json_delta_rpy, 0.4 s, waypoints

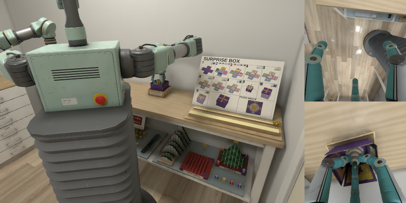R 520 -339 884, 0 0 -100, 98 18 0, 20, tips 0 -19 146, 15 7 146, -17 9 146. L 439 266 1056, 0 0 -100, 0 -100 0, 142, tips 0 82 147, 71 -41 147, -71 -41 147. Base. Camera -653 -199 1342, 89 -6 -44, -9 -99 -4

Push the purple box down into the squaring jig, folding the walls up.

{"right": {"position": {"x": 0.3, "y": 0.1, "z": -0.2}, "grip": 0.25, "thumb": {"thumb_x": 0.0, "thumb_y": -6.7, "thumb_z": -0.2}, "index": {"index_x": 8.2, "index_y": 5.9, "index_z": 0.7}, "middle": {"middle_x": -6.4, "middle_y": 4.6, "middle_z": 0.9}}, "left": {"position": {"x": -0.2, "y": -0.1, "z": 0.0}}, "base": {"forward": -0.1, "left": 0.0, "turn_left": 0.0}}
